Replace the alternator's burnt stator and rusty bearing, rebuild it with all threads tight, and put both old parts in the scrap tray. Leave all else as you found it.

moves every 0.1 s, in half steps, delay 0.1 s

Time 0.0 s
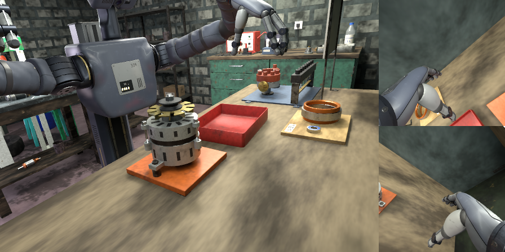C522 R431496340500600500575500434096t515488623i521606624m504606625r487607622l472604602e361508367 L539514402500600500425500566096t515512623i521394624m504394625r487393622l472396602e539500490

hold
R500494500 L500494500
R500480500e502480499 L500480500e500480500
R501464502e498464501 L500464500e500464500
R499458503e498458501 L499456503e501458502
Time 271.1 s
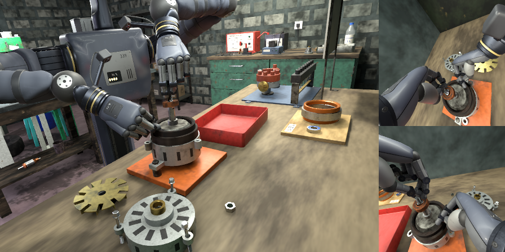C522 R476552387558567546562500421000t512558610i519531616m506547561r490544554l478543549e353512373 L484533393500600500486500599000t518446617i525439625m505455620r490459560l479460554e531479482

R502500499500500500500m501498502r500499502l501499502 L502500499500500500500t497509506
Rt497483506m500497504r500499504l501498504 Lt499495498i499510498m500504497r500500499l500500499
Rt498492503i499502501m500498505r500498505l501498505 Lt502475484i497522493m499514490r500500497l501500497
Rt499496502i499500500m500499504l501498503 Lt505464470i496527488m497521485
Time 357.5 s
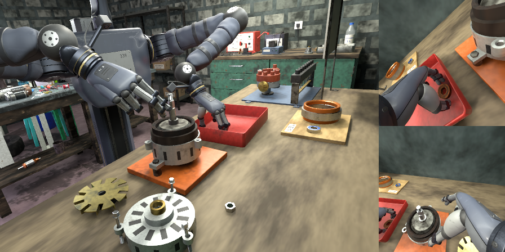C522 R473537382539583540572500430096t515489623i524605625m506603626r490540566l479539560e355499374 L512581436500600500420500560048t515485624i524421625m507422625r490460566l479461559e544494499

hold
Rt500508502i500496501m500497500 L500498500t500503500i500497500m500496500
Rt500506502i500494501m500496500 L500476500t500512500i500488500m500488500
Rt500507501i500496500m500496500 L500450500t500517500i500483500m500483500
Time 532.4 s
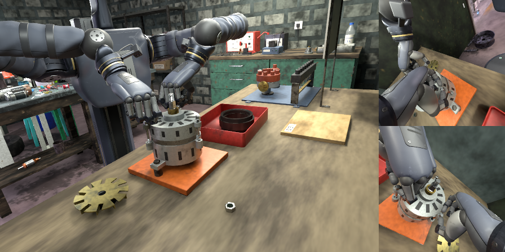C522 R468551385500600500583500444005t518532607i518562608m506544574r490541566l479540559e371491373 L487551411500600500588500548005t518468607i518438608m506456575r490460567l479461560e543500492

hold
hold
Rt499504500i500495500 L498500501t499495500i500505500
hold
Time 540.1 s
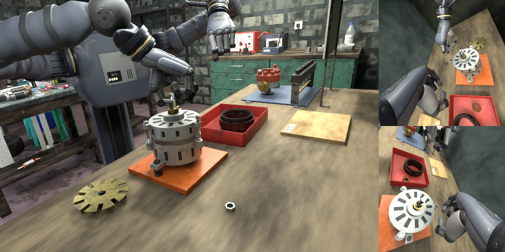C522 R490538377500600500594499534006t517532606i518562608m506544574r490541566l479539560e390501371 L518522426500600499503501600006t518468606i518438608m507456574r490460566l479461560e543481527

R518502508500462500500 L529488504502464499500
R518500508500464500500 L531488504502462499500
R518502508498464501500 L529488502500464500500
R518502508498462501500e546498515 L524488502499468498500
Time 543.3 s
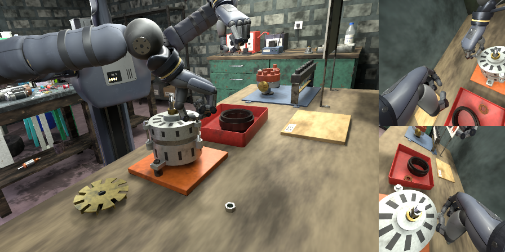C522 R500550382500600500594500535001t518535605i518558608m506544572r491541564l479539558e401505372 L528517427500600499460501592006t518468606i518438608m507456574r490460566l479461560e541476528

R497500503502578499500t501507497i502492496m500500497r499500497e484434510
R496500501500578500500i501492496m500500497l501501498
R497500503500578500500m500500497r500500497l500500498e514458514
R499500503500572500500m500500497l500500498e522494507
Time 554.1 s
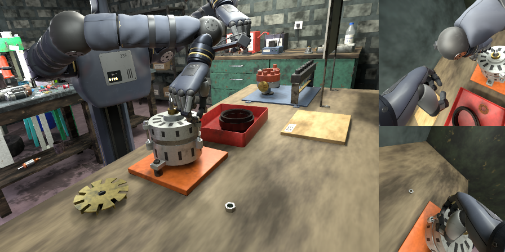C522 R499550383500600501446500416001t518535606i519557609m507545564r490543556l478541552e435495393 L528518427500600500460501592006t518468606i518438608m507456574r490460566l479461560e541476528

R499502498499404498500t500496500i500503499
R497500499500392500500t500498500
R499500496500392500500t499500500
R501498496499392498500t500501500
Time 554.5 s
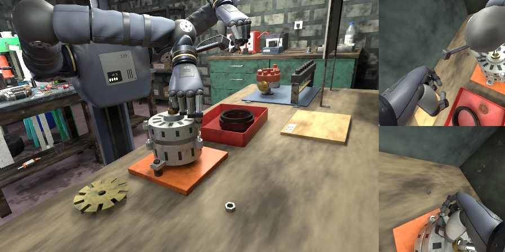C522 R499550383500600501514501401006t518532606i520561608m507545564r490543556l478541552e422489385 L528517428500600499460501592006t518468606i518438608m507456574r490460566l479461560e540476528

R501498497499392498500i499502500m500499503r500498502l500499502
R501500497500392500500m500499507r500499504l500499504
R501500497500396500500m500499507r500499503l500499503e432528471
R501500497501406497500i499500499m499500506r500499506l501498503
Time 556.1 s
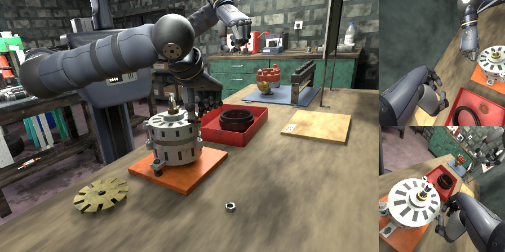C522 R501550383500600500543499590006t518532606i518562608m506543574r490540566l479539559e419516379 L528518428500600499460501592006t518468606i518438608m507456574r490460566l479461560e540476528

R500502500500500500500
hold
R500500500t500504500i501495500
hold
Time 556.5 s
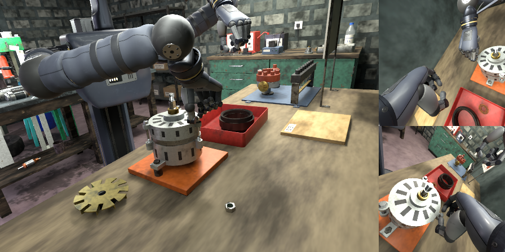C522 R501550383500600501543499590005t518533606i518562608m506543574r490540566l479539559e420516380 L528518428500600499460501592006t518468606i518438608m507456574r490460566l479461560e540476528

R497500499500522500500t500504500i500495500
R499500498498564501500t500497500i500495500e435502468
R497500497498592501500t500501498i500497498m500500499r500500499
R495498498501598497500t501506496i501494495m500500497r500500497l500500498
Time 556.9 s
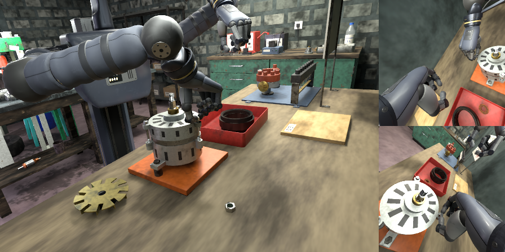C522 R501550382499600499569501573002t517534606i518557609m506543574r490540566l479539559e413516376 L528518428500600499460501592006t518468606i518438608m507456574r490460566l479461560e540476528

R496500499501596497500t501511494i502490493m500500497l501500497e426476478
R497498499501592497500t502509496m500500497r500500497
R498498501500588500500t502510496i502490495m500500497r500500497l501501498
R496500501500588500500m500500497r500500497l500500498e491480499
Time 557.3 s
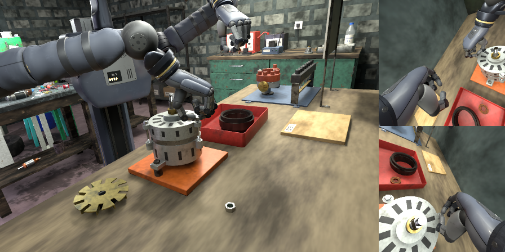C522 R500550382500600500599500510000t517536605i519557607m506543571r490540563l479539556e398511371 L528518428500600500460501592006t518468606i518438608m507456574r490460566l479461560e541476528

R497500503500590500500i502489494m500500497r500500497l500500498e511510502
R499500503500580500500t502510495m500500497r500500497l500500498
R501500502499546498500
Rm500500497r500501498l500501498
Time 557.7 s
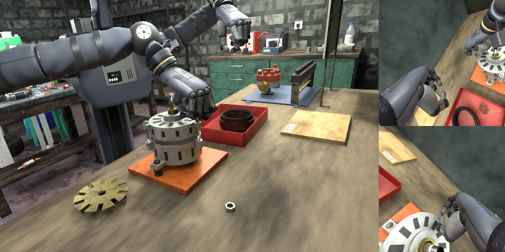C522 R499550382500600500588500453000t517536605i518557608m506543567r490540559l479540554e399510372 L528518427500600500460501592006t518468606i518438608m507456574r490460566l479461560e540476528

hold
hold
Rm500501498r499501499l500501499
R501500502501514502500
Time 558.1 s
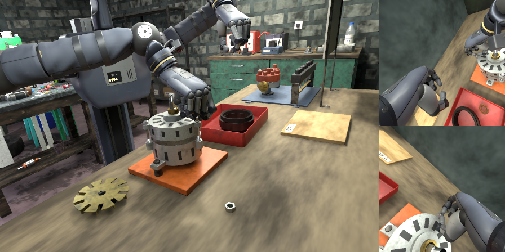C522 R499550382501600500587499451000t517536605i519557608m506544564r490541558l479541552e400510372 L528517427501600499460501592006t518468606i518438608m507456574r490460566l479461560e540476528

R499500503501554502500
R499502503501592502500m500501500r500501499
R499502504500608500500
R501502504500610500500
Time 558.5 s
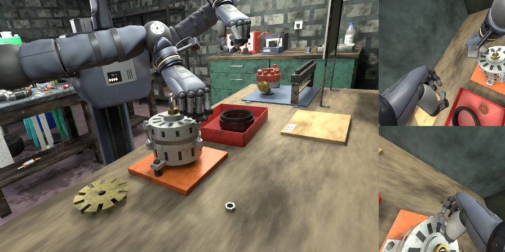C522 R499550382500600501555501416000t517536606i519557608m506545563r490542557l478542551e407508374 L528517428501600500460501592006t518468606i518438608m507456574r490460566l479461560e540476528

R502502506501608502500e590464550
R502502506499610503500e586432562
R504502505499610503500e584428574
R503500503499596503500e569458567
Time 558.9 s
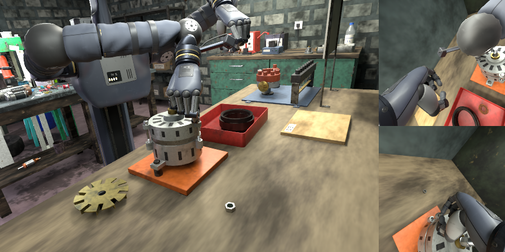C522 R499550383500600500476501403000t517536605i519557608m506545563r490542556l478542551e425501384 L528517427501600500460501592006t518468606i518438608m507456574r490460566l479461560e540476528

R503500501500556500500
hold
R503500501500502500500
hold
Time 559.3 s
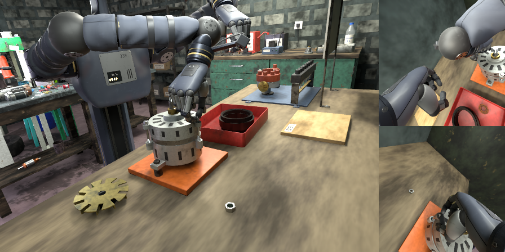C522 R499550383501600500445501417000t517536606i519557608m506545563r490542556l478542551e434496393 L528517428501600500460501592006t518468606i518438608m507456574r490460566l479461560e540476528

hold
R502500499t502506497i502492495e499492503
R500500500500492500500t500501499i500498499e494480502
R501500497500454500500t500499500i500501500e469468484
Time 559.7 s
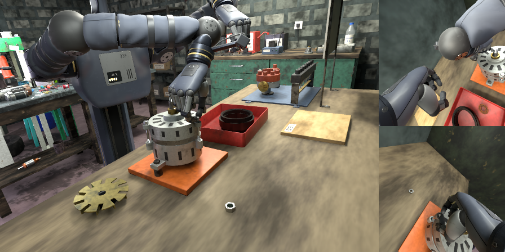C522 R499550383500600500445500416000t517536606i519557608m506545563r490542556l478542551e434495393 L528517428501600499460501592006t518468606i518438608m507456574r490460566l479461560e540476528

R501500497500414500500t500497500i499503500
R497500499500396500500t500496501i500503499
R497500497500392500500i500502500
R499500496500392500500t499500500
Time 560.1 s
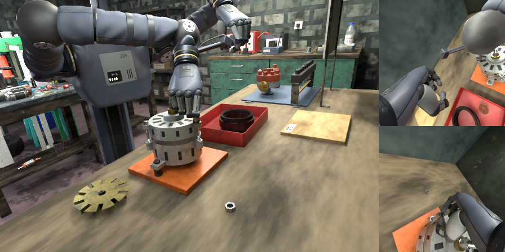C522 R499550383500600500506500400005t517533606i518560608m506545563r490542556l478542551e423490386 L528517428500600499460501592006t518468606i518438608m507456574r490460566l479461560e540476528

R501500497500392500500t500501500i499501500m500499503r500499502l500499501
R501500497500392500500m500500506r500499504l501497503e416520460
R501500497502394499500t501500501i500501500m500500506r500499503l501498505
R501500497502404499500t501499500m500500506r500499506l500499503
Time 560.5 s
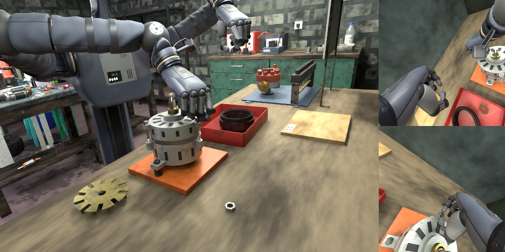C522 R499550383499600500577500436005t517533606i518562608m506545567r490541559l479539553e405492376 L528517428500600499460501592006t518468606i518438608m507456574r490460566l479461560e541476528

R501500497501412497500m500500502l500500502
R503500497501416497500m500500502r500500504l500500502
R503500497500420500500m500500502r500500502
R501500497500420500500r500500502l501500502
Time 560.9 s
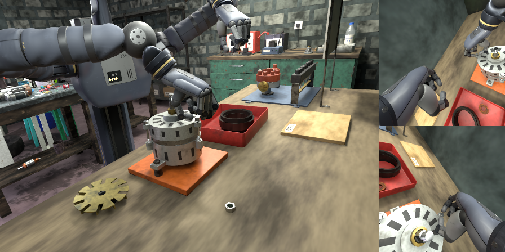C522 R500550382500600500600500497006t518532606i518562608m506545571r490540565l478539557e396501372 L528517428500600499460501592006t518468606i518438608m507456574r490460566l479461560e540476528

R502500499500414500500m500500502e535580502
R503502501500406500500l500500502
R502504499500400500500m500499501
R503500501497394499500m500499501l500500501
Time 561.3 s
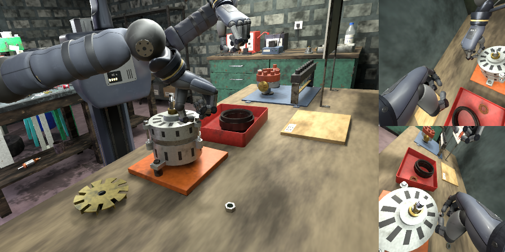C522 R500550382500600501580500560006t518532606i518562608m506544573r490540566l479539559e404514373 L528518427501600500460501592006t518468606i518438608m507456574r490460566l479461560e540476528

R501500504499416498500t500505501i500495500
R501500504500460500500
R497500499498514501500t500504500i501495500
R497500497498568501500t500498500i501495500
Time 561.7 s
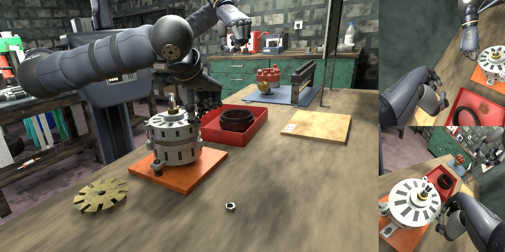C522 R501550383500600501546499589001t518535607i518558608m506543574r490540566l478539560e419515379 L528518428500600499460501592006t518468606i518438608m507456574r490460566l479461560e540476528

R497500497498596501500t500498499i500499499
R497500497500598500500t501503497i501496497m500500499r500500499l500500499e417484470
R497502497500596500500i501495496m500500497r500500497l501500497
R497500497499592498500t500505498i501493497
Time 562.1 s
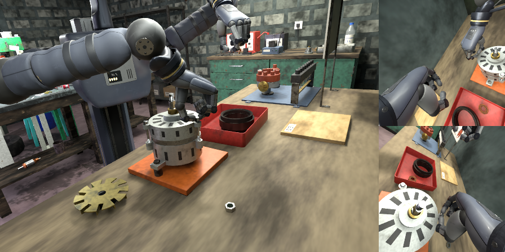C522 R500550382499600500591501542001t518535606i519558608m506543574r490540566l478539559e404515373 L528517428500600499460501592006t518468606i518438608m507456574r490460566l479461560e540476528

R495500498501590497500t500505498i501493497m500500497r500500497l501501497
R496500499501590497500i501492496m500500497r500500497
R496500499500590500500t501506497i501491495m500500497r500500497l500501498
R496500499500594500500m500500497l500501498
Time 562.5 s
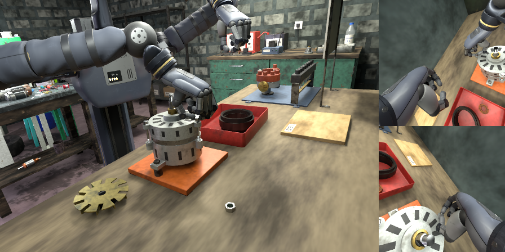C522 R500550382500600501597500476000t518536605i518557608m506543569r490540562l479540555e397508371 L528518428500600499460501592006t518468606i518438608m507456574r490460566l479461560e540476528

R496502501500602500500t501506497i502490494m500500497r500501498
R496500501498606501500t500507497r500501498l500501498
R497500503498608501500i502489494m500501498
R499500503498610501500t500508496i502489493m500501498r500501498e590488542
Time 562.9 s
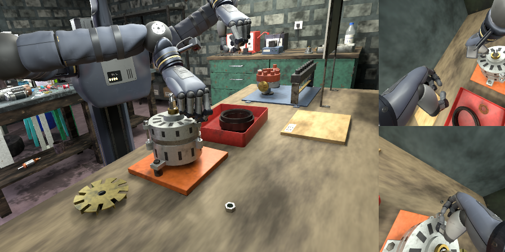C522 R499550382500600501553501415000t518536605i518557608m506544566r490541559l479541553e407503374 L528518427500600500460501592006t518468606i518438608m507456574r490460566l479461560e541476528

R499502504500610500500e590480550
R499502504501610502500t500509496i502488493m500501498r499501498l500500499e588460562
R499502504499610503500e584444574
R501500504498592501500t500505498i500492496r500500499e568462565
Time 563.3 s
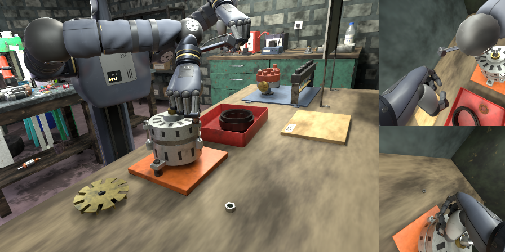C522 R499550383500600501474501403000t518536605i523556608m506545564r490542557l478541552e425498385 L528517428501600499460501592006t518468606i518438608m507456574r490460566l479461560e540476528

R503500501498550501500t500501500i494499499m500499501r501500501l500500501
R500502500500496500500t502499500i495502500
R497500499500442500500t501497501i498503500
R497500499500406500500t501496502i499503500e433474456
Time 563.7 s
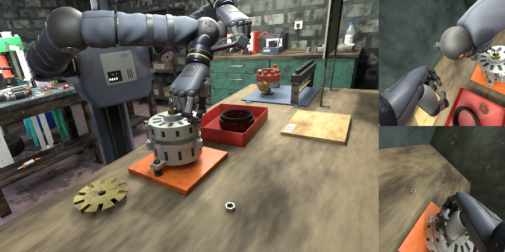C522 R499550383500600500454500411000t518535605i519558608m506544564r491542558l478541552e433493393 L528518427500600500460501592006t518468606i518438608m507456574r490460566l479461560e541476528

R499500498500394500500t500497501
R499500496500392500500t500500499
R499500498500390500500i499502500m500500502r500499501l501499501e410500452
R499500498500392500500m500499505r499499502l501498503
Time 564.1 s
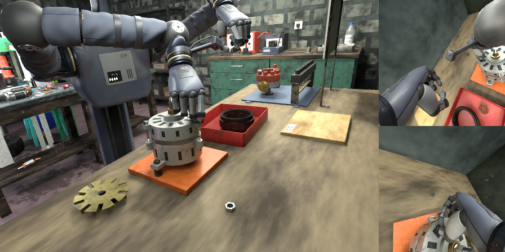C522 R499550383500600500531500405005t518533606i518560608m506544564r491542558l478541553e417490382 L528518428500600499460501592006t518468606i518438608m507456574r490460566l479461560e541476528

R499498498499394498500t500499500i500501499m500500506l500499502
R501498497501400497500t499499501m500500506r500499506l500500502e430520472
R503498497501410497500m500500502l500500502
R503500497502416499500m500500502r500500504e467526486
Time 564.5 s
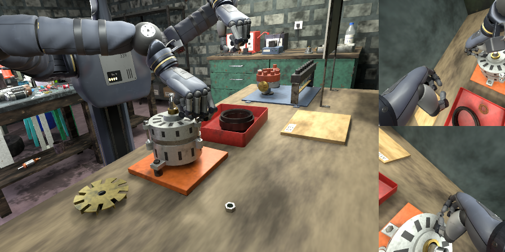C522 R499550382500600500589500454005t518533606i518562608m507544571r490540563l478540555e400493375 L528518428500600499460501592006t518468606i518438608m507456574r490460566l479461560e541476528

R503502497500420500500m500500502r500500502l500500502
R504498499499420498500
R502500499499418498500m500500502l500500502e512578491
R502500499500414500500e538602499
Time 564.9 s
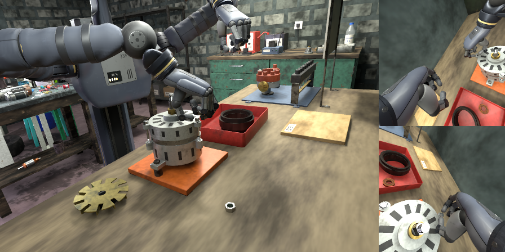C522 R500550382500600500599500514005t517532606i518562608m507543573r490540566l478540558e397501372 L528517428500600499460501592006t518468606i518438608m507456574r490460566l479461560e540476528

R502502499500406500500l501499502e562586514
R502502499500398500500
R503500503498394501500t500501500
R502498506497420499500t500505500i500495500
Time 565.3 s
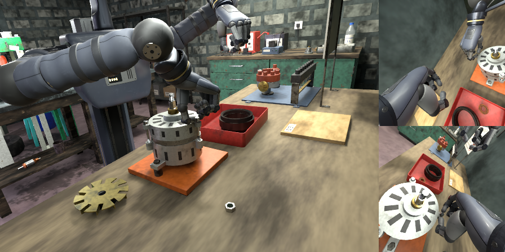C522 R500550382500600501565499576005t517532606i518562608m507543574r490540566l479539560e409517374 L528518427500600500460501592006t518468606i518438608m507456574r490460566l479461560e540476528

hold
R497498497498520501500t500502500i500495500
R496500495499570503500t500498499i500495500
R497500497500596500500t500500499i500498499e408500463
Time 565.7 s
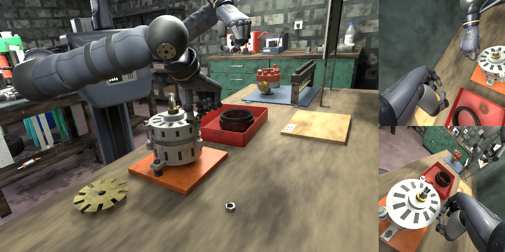C522 R500550383500600500557500582000t517535607i518558608m507543574r491540566l479539560e416517378 L528518428500600499460501592006t518468606i518438608m507456574r490460566l479461560e540476528

R497500497499600498500t501505497i501494496m500500498r500501498l500500498
R497500497499596498500t501510495i502490493m500500497r500500497l500500497
R497500497502592499500i502489493m500500497l501500497
R496500499502590499500t501510496i502488493m500500497r499500497l501500497
